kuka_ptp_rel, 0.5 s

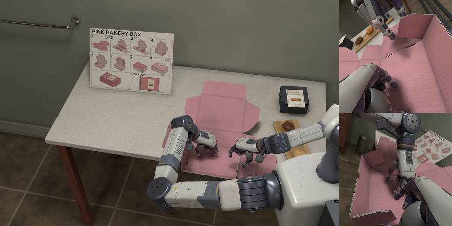R joints 72 10 -92 115 30 -62 73, 399 181 83, 4 27 -96, 71 67 21, 33, tips 15 14 124, 15 80 126, 6 44 74, -10 40 66, -21 39 59. L joints 39 55 -39 92 97 -82 -69, 494 287 18, 1 2 -100, 2 100 2, 29, tips 15 -16 124, 15 -77 125, 6 -44 74, -10 -40 66, -21 -39 60. Torso joints 641. Camera -699 514 1540, 69 -5 -72, -12 -99 -5

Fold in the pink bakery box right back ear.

R: PTP_REL {A1 -0.31, A2 0.20, A3 -0.04, A4 1.00, A5 -0.89, A6 -1.62, A7 1.18}
R: GRIP(33.3)
L: GRIP(34.2)
